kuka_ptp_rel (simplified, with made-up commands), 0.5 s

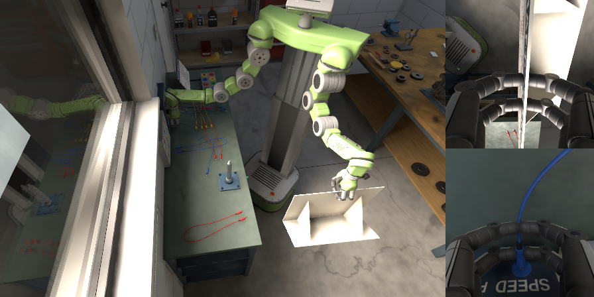R joints 48 22 19 53 144 112 50, 430 -582 46, 4 -3 -100, 70 71 1, 0, tips 18 -6 130, 18 5 130, -18 10 129, -18 -11 128. L joints 46 -18 88 46 111 158 -69, 366 493 241, 0 1 -100, 70 72 1, 0, tips 18 13 129, 18 -2 128, -18 -2 129, -18 13 130. Torso joints 762. Base. Camera 1126 437 1250, -48 -41 -78, -64 77 -1

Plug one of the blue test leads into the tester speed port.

R: PTP_REL {A1 -0.26, A2 4.06, A3 -2.33, A4 -3.49, A5 1.18, A6 -2.40, A7 1.46}
L: PTP_REL {A1 -0.24, A2 0.18, A3 -0.13, A4 -0.07, A5 -0.10, A6 0.00, A7 0.19}
